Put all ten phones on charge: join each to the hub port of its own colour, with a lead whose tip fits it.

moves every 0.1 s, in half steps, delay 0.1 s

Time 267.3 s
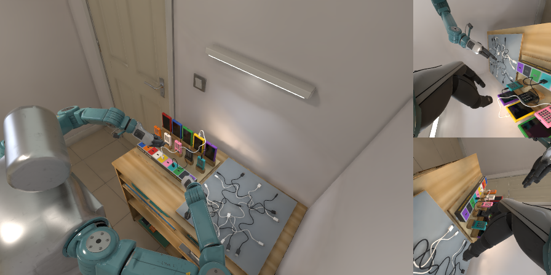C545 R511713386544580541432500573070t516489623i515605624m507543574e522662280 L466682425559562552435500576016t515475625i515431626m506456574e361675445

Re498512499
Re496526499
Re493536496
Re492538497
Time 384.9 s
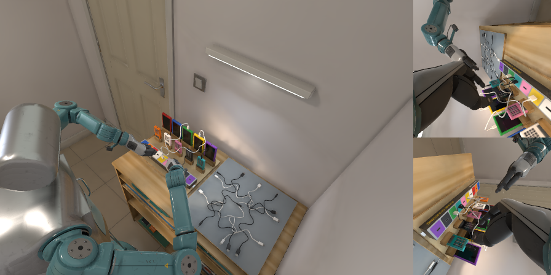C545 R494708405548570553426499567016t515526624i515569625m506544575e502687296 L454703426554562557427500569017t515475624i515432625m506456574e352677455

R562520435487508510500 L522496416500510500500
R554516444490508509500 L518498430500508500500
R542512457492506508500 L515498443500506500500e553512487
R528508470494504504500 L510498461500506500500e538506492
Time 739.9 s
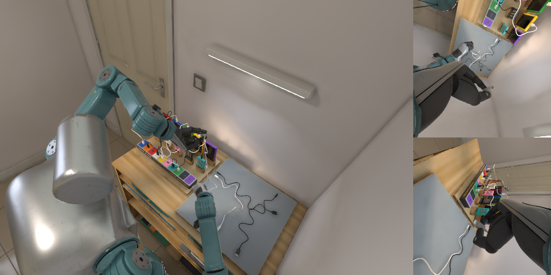C545 R524717379552575542438499579004t518533606i518558608m507545563e526702275 L513635391590503542493402521000t516463624i516442625m506455563e427611429

R484554506522494468500 L511478500516508502500
R487552505522494468500t501509496 L506484500513506501500
R488548504521496470500 L503490499508504501500
R490544504520496472500t500507496 L503494499t505476490
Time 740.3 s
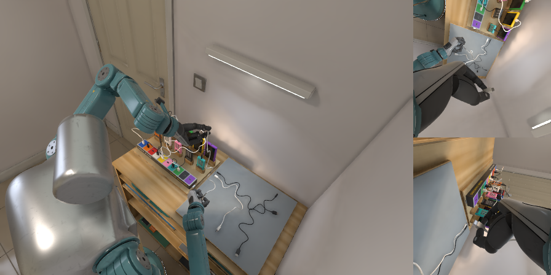C545 R521727381565553554435502576004t518533606i518558608m507545563e516710268 L515629391593500537497400508000t513464624i516443625m506455563e427609426

R492540503518496473500
R492534503514496478500 L500500500
R493528501511498483500
R496518500507498488500
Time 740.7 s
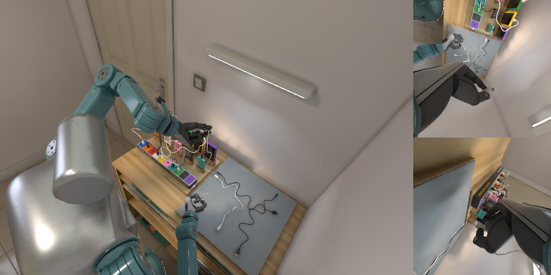C545 R519735382571533562433505574004t518533606i518558608m507545563e506717264 L516629391593500536498400506000t513464624i516443625m506455563e428608426

R498512499506498492500
hold
hold
hold
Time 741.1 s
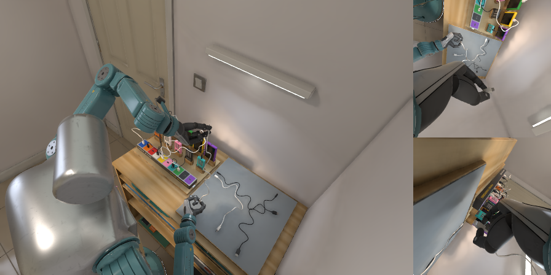C545 R519738382572525564433506574004t518533606i518558608m507545563e501719263 L516629391593500536497400507000t513464624i516443625m506455563e428608426

Rt500506497i502491495
Rt500502499i501497498
Rt500499500i500501500
Rt500498500 Lt506476490i504522490
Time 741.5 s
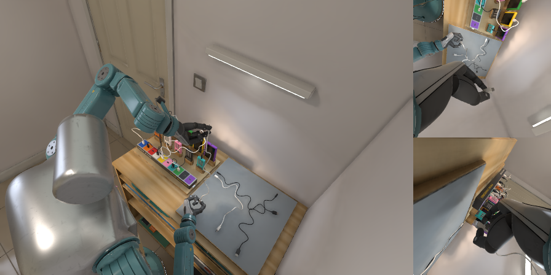C545 R519738382572525564433506574005t518533607i519560608m507545563e501719263 L516629391593500536497400507000t513464624i516443625m506455563e428608426

Rt500497500i499501500
Rt500497500i499502499
Rt500495500i499507499m500499502
Rt499493500i499509500m500499505
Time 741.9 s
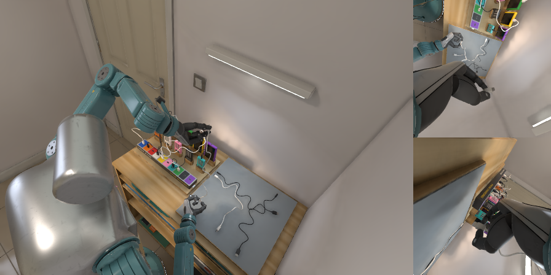C545 R519738382572525564433506574009t517529607i518562608m507545563e501719263 L516629391593500536497400507000t515463624i518443625m506455563e428608426

Rt499496500i499506500m500500506
Rt500499500m500500506
Rm500500506
Rm500499505
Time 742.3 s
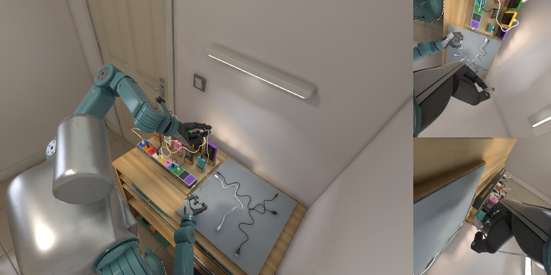C545 R519738382572525564433506574017t517525607i517569608m507544570e501719263 L516629391593500536497400507000t515463624i518443625m506455563e428608426

hold
R496500498 Lt506476490
R490498494
R483492484501502498500
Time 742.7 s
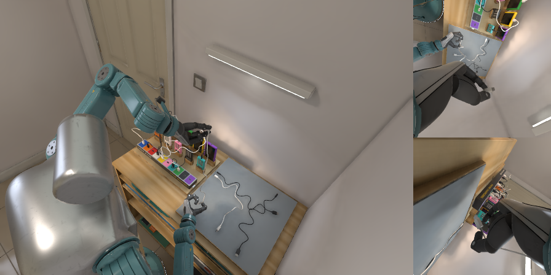C545 R518738382572525564433506574016t517525607i517569608m507544574e501719263 L516629391593500536497400507000t515463624i518443625m506455563e428608426

R477486473504504495500
R472476462511506494500
R469468455515508489500
R472462454519510486500
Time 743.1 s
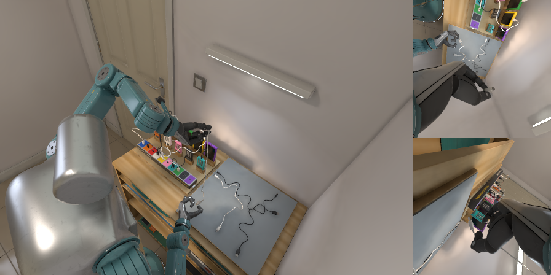C545 R513734376575519563435504576016t517525606i517569608m507544574e494720257 L516629391593500536497400507000t516463624i518443625m506455563e428608426

R475462457519512486500
R482470466514510488500
R490480478510506491500 Lt506476489
R496492490
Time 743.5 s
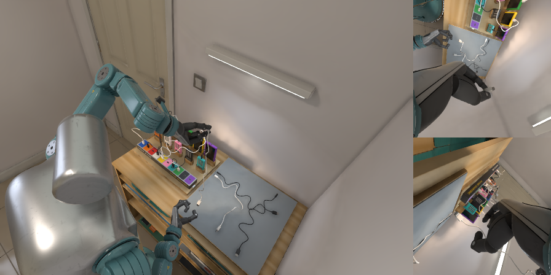C545 R509726367580505559441501581016t517525606i517569608m507544574e474720249 L515629391593500536497400507000t516463624i518443625m506455563e428608426

R499498497
hold
hold
hold
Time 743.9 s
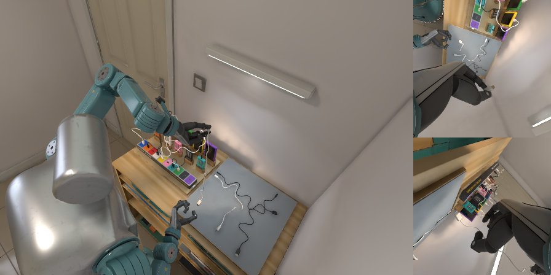C545 R508725366581504559441500581016t517525606i517569608m507544574e471720248 L516629391593500536497400507000t519463624i518442625m506455563e428608426

Rt500500501i500501502
Rt501495507i499507509
Rt502483516i498521516 Lt502477490
Rt501471516i499527514
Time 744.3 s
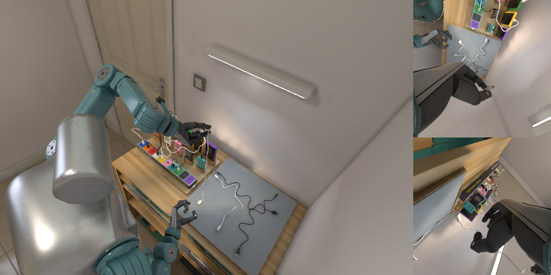C545 R508725366581504559441500581022t518522611i516574615m507544574e471720248 L516629391593500536497400507000t519463624i518442625m506455563e428608426

Rt500469508i500526505
Rt497481501
Rt496491499i500507499
Rt497497499
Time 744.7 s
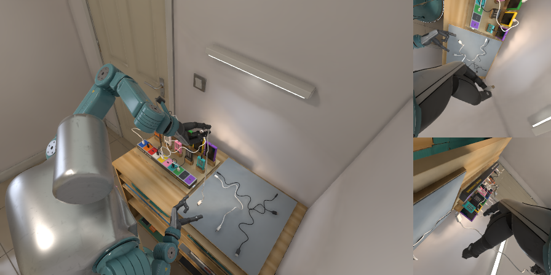C545 R508725366581504559441500581069t517490624i515604624m507544574e471720248 L516629391593500536497400507000t519463624i518442625m506455563e428608426

hold
hold
hold
hold
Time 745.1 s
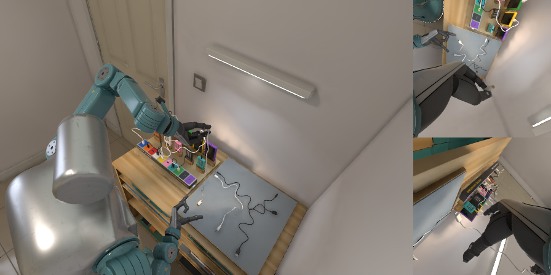C545 R508725366581504559441500581072t515488623i515606624m507544574e471720248 L516629391593500536497400507000t519463624i518442625m506455563e428608426

hold
hold
Lt501477490i503523489
hold
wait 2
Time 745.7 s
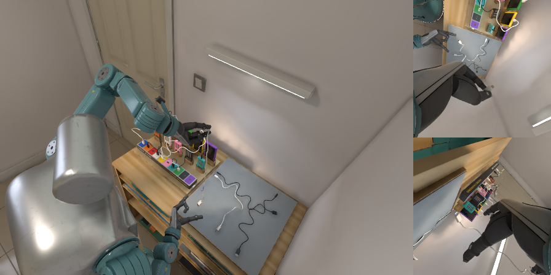C545 R508725366581504559441500581072t515488623i515606624m507544574e471720248 L516629391593500536497400507000t519463624i516443625m506455563e428608426

hold
hold
Lt500478490
hold
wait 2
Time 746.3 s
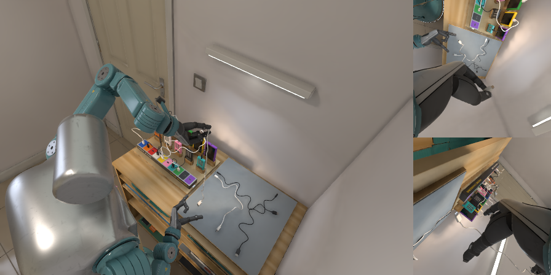C545 R508725366581504559441500581072t515488623i515606624m507544574e471720248 L516629391593500536497400507000t518463624i516443625m506455563e428608426

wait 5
Lt500477490
hold
hold
hold
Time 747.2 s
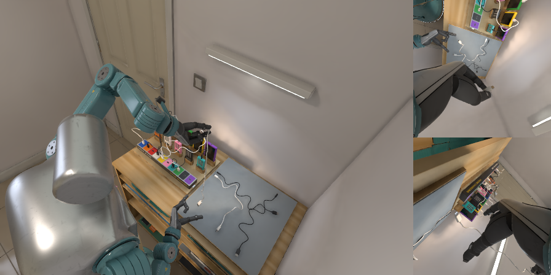C545 R508725366581504559441500581072t515488623i515606624m507544574e471720248 L516629391593500536497400507000t517463624i516443625m506455563e428608426

hold
hold
hold
hold
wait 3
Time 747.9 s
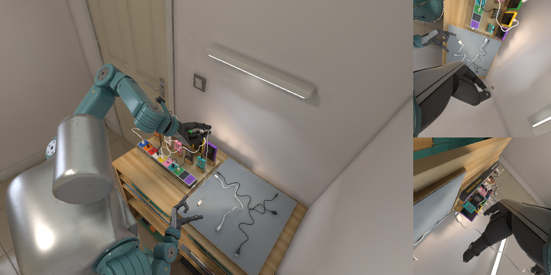C545 R508725366581504559441500581072t515488623i515606624m507544574e471720248 L516629391593500536497400507000t516463623i516443625m506455563e428608426

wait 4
Lt500478491i504524489
hold
hold
hold
Lt506478491i501523489
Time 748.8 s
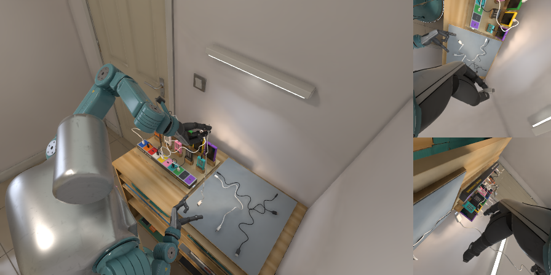C545 R508725366581504559441500581072t515488623i515606624m507544574e471720248 L516629391593500536497400507000t511463623i519444625m506455563e428608426

Lt509478491i501522489
hold
Lt511477491
hold
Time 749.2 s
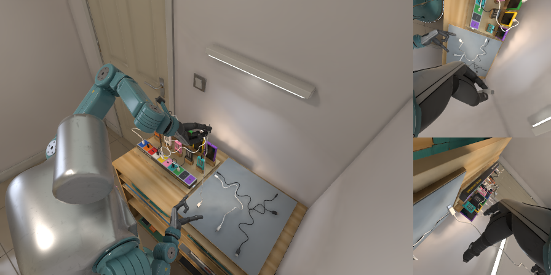C545 R508725366581504559441500581072t515488623i515606624m507544574e471720248 L516629391593500536497400507000t510463623i517444625m506455563e428608426

hold
hold
R500500500497500503500t500503501i500495501 L502504501
R502502501494500508500t500509502i500488502 L502510501e498498499
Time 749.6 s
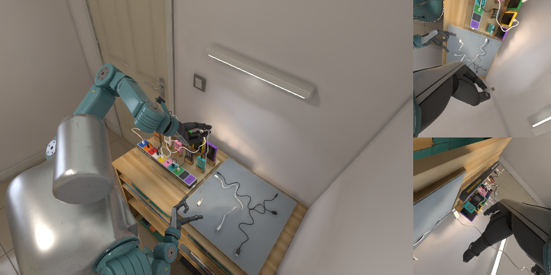C545 R508725366581504559441500581071t515488623i515605624m507544574e472720248 L516629391593500536497400507000t515464624i517444625m506455563e428609426

R503504503490498513500t500514501i500484501 L504520500i503521490
R505508504485496520500t501512501i500486501 L504524500
R507510505479496524500t501508500i500489500 L506528500
R508510508477496529500i500490500 L506528500
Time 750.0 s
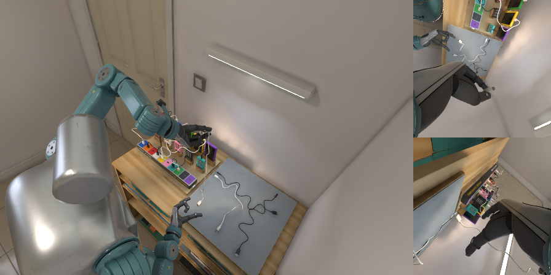C545 R509727367579515559440500580051t515500626i515589626m507544574e480719248 L516632391593500536497400506000t516464624i519444625m506455563e428609426

R508510508476496531500t500502498i500496500 L504524500i501522489
R508512506474496530500t500507499i500497500e567486526 L502518501
R508512506475496529500t500502500i500496500e561486530 L500514500t506475489
R508510508477496529500t500514500i501483498m500500498 L500512500i504521490
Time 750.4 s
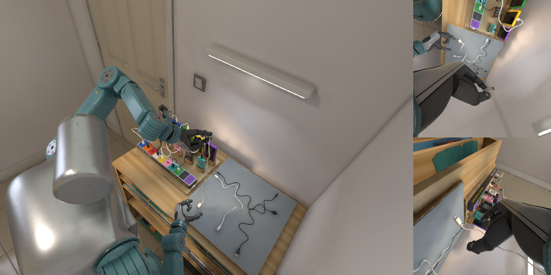C545 R510730368572542556438501578041t516506624i515581626m507544574e497716253 L517637391593500536497400507000t516464624i516444625m506455563e430611427

R510512508476496531500t500503500i500499500m500500501 L500510500
R510512508476496531500t499504500 L500508500
R508510508478496528500 L500508500t502476490
R506508507482498523500i500503500 L500508500
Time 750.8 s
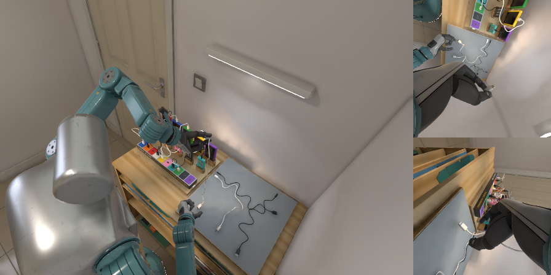C545 R512734370558565548436501576031t515513625i515576626m507543574e509713260 L517640391593500536497400507000t519464624i517443625m506455563e430612427

R504506506487498516500 L500506500
R503504503493498512500i500501500 L500504500
hold
R502500501499500502500
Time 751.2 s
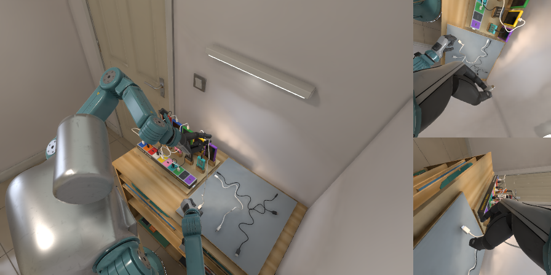C545 R512735370548577542434500575032t515514625i515579626m507543575e515710264 L517641391593500536497400507000t519464624i517443625m506455563e430612427

hold
hold
hold
hold
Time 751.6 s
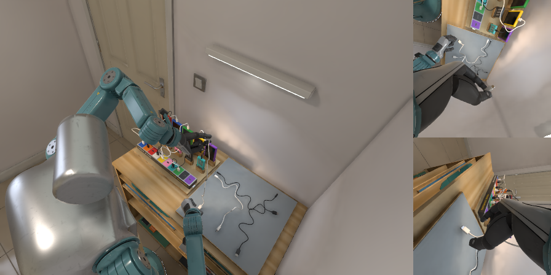C545 R512735371547578541434500575033t515514625i515579626m507543575e515710265 L517641391593500536497400507000t519464624i517443625m506455563e430612427

R504500500 L504500500t501476490i503522489 B499501500
R509500499 L509500499 B497503500
R513500499 L512500498 B495504500
R515500500 L515500500 B494505500
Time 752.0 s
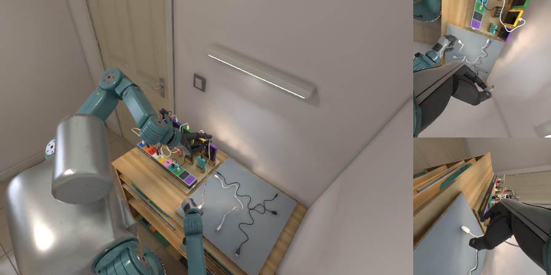C545 R512735371547578542434500575033t515514625i515579626m507543575e515710264 L518641391593500536498400507000t518464624i517443625m506455563e430613427

R520500500 L520500500 B493506500
R523500501 L523500501 B492508500
R526500500 L524500499 B491509500
R527500498 L526498500 B490509500
